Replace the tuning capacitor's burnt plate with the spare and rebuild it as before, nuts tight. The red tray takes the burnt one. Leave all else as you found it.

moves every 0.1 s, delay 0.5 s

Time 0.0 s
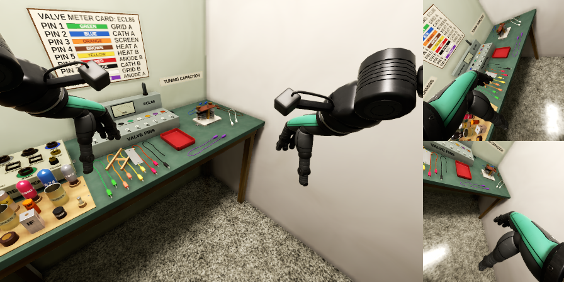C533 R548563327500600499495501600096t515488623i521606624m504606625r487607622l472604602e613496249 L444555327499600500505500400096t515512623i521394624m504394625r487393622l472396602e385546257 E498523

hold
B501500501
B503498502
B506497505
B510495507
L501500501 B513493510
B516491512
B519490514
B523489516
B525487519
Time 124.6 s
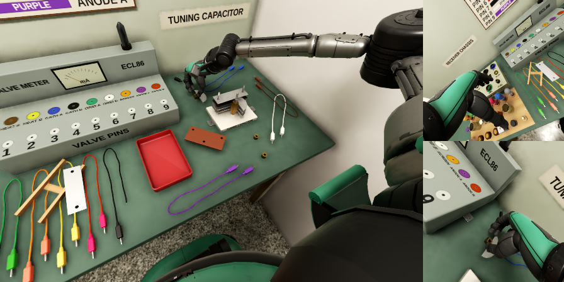C555 R494605379498600503426496567022t515528624i524565625m506566625r490541565l478539559e583531320 L389547243499600500546500411096t515512623i521394624m504394625r487393622l472396602e418517141 E472547

Rt500498501i500503501m500498500
Rt499489502i498514503m500490494
Rt500475502i496528502m499479475
Rt500466499i493534498m500480459
Rt500470496i494526495m500489460
Rt500482496i495513496m501498479
Rm501499492
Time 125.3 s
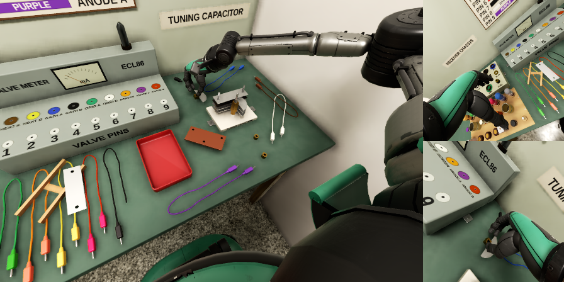C555 R494604379498600503426497567022t515528625i524565626m506566625r490541566l479539560e583531320 L389547243499600500546500411096t515512623i521394624m504394625r487393622l472396602e418517141 E472547

Rm501500495
Rm500501496
Ri500502499
hold
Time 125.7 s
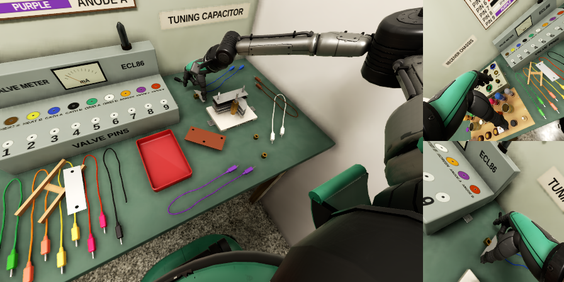C555 R494604379498600503426497567061t515495625i518600626m505543585r490541566l479539560e583531320 L389547243499600500546500411096t515512623i521394624m504394625r487393622l472396602e418517141 E472547

hold
hold
hold
hold
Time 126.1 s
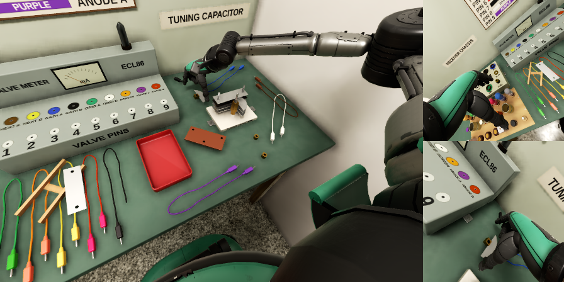C555 R494604379498600503426497567070t515488623i515604624m506543575r490541566l479539560e583531320 L389547243499600500546500411096t515512623i521394624m504394625r487393622l472396602e418517141 E472547

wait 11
R500496500t500508501i500499500
R500492499t500513501i500493500
R501486498t500515500i500490500e504493498
R502482496499502500500t500513495e506492497
R504476491499504501500t500513488i499491491e510491495
R506473485498506501500t501512484i500489484e515492492
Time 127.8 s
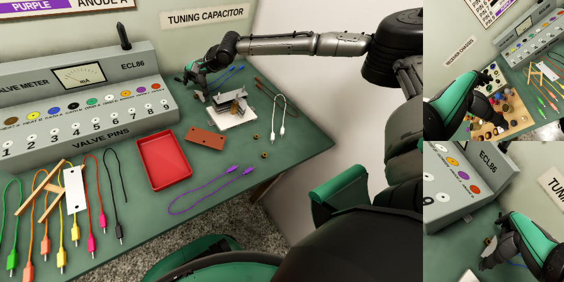C555 R494604379498600503426497567070t515488623i515601625m506544574r490541566l479539560e583531320 L389547243499600500546500411096t515512623i521394624m504394625r487393622l472396602e418517141 E472547

R511474480498509502500t500505490i501489483e519492489
R515477477497511502500t500505493i500498492
R521485476496512502500t500501498i500499498
R525490479495512503500t500503500i500499501m500500499r500500499l500500499
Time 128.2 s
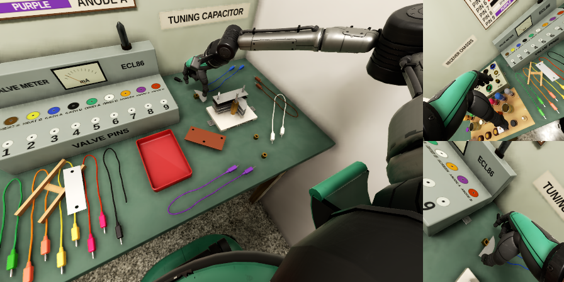C555 R495600378498600503426497568048t515504623i515591626m506544574r490541566l479539560e585528319 L389547243499600500546500411096t515512623i521394624m504394625r487393622l472396602e418517141 E472547

R530498483495511503500t500500499i500498498m501500500r500499500l500499500
R533503488496510503500t500502499i500499500
R533510494496508503500t500504498i500497499m500500498r500500498l500500499
R530516498497506503500t500500499i500499499m499500500r500501500l501500500
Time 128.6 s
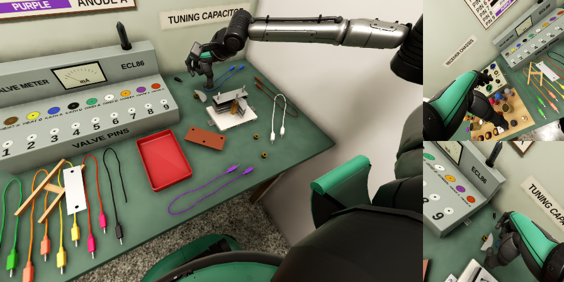C555 R499590371496600501435497576031t516515608i516578609m506544574r490541566l479539560e593526315 L389547243499600500546500411096t515512623i521394624m504394625r487393622l472396602e418517141 E472547

R522520500498504502500t500501500
R513521500t500498500m500500501r500500501l500500501
R506517501499501500500
R502513501t500499500
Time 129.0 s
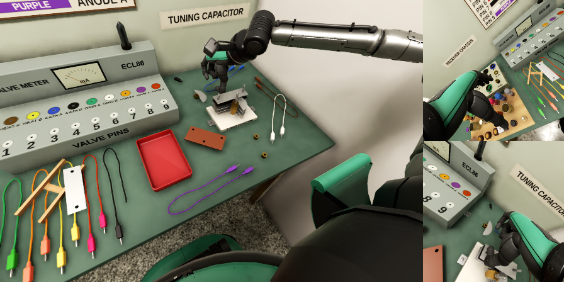C555 R510588363492600496448499585028t516517607i516577608m507544574r490540566l478539560e604528307 L389547243499600500546500411096t515512623i521394624m504394625r487393622l472396602e418517141 E472547

R500509500
R500507500
R500503500
hold
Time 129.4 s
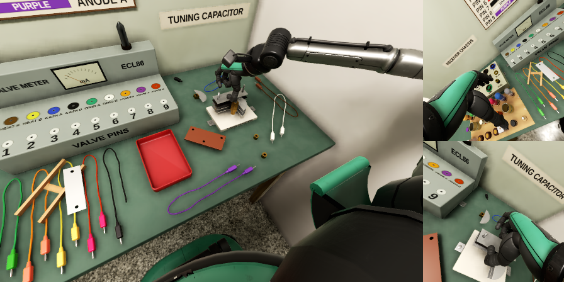C555 R519595363488599494453500588026t516519606i516576607m506544574r490541566l479539560e609531301 L389547243499600500546500411096t515512623i521394624m504394625r487393622l472396602e418517141 E472547

hold
Rt501505500i501495500
hold
R499500500
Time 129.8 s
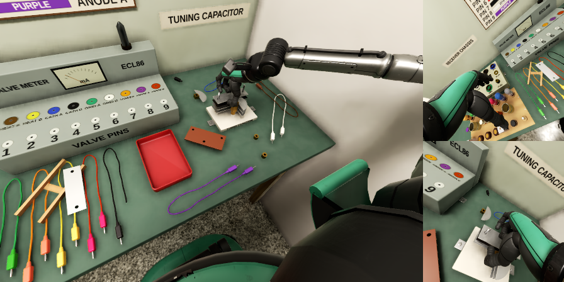C555 R520599363488599493454501589027t516518606i516576607m506544574r490540566l478539560e609531301 L389547243499600500546500411096t515512623i521394624m504394625r487393622l472396602e418517141 E472547

Ri500495500
Rt500497500i500499500
Rt500500499i500498499m500500499r500500499l501500499
Rt500502499m500500497r500500497l501500497
Ri501497499
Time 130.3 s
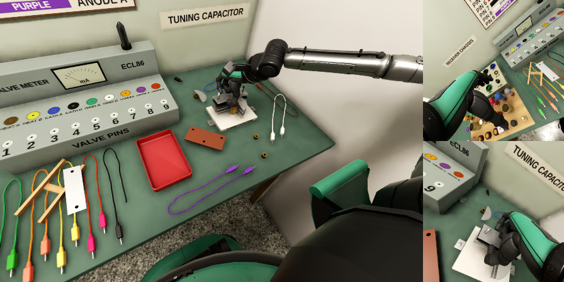C555 R520600363488599493454501589022t516521606i517573607m506544574r490540566l478539560e609531302 L389547243499600500546500411096t515512623i521394624m504394625r487393622l472396602e418517141 E472547

Rt500503500i501496500m500500497r500500497l501500497
Rm500500497r500500497l500500497
Rt500503500m500500497
Ri500496499m500500497r500501498l500501498
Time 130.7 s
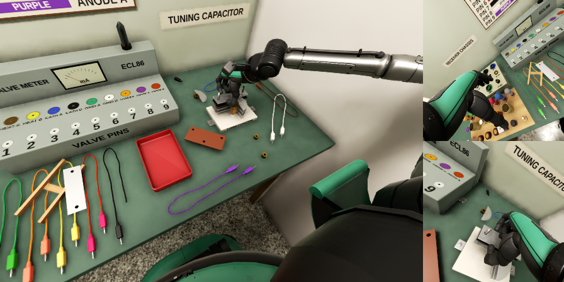C555 R519600363488599493454501589021t517520606i517570607m506544573r490540565l479539559e608531302 L389547243499600500546500411096t515512623i521394624m504394625r487393622l472396602e418517141 E472547

hold
R501499500
R501494500
R501490500
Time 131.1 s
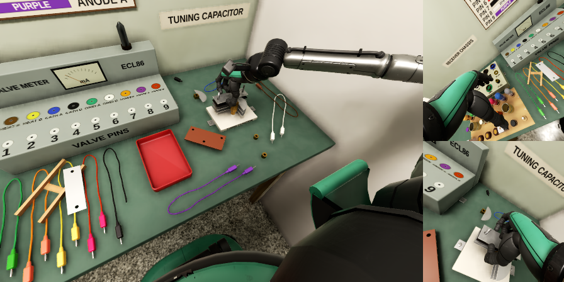C555 R519599363488599493454500589020t517522606i517570607m506544569r490540561l479539555e608531302 L389547243499600500546500411096t515512623i521394624m504394625r487393622l472396602e418517141 E472547

R500486500
R500486500m500500499r499501499l500501499
R500486500
R500486500
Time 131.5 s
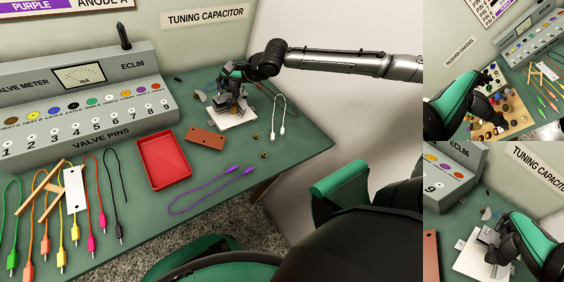C555 R520599363488599493454501589019t517522607i517570607m506544567r491541560l479540554e609531302 L389547243499600500546500411096t515512623i521394624m504394625r487393622l472396602e418517141 E472547

R500486500
R500486500
R500486500
R501487498500498500500
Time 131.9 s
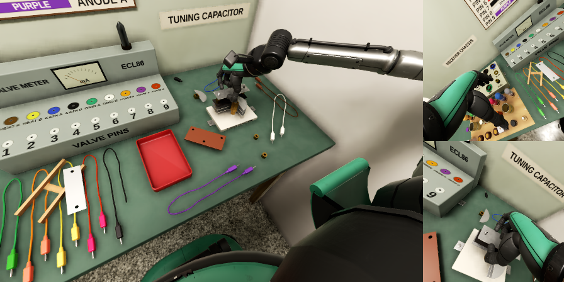C555 R520594363488599493454500589019t517522607i517570607m506544567r490542559l479541554e609531301 L389547243499600500546500411096t515512623i521394624m504394625r487393622l472396602e418517141 E472547

R504488494500495500500
R508490489500491500500
R511493485500486500500
R513497481500483500500
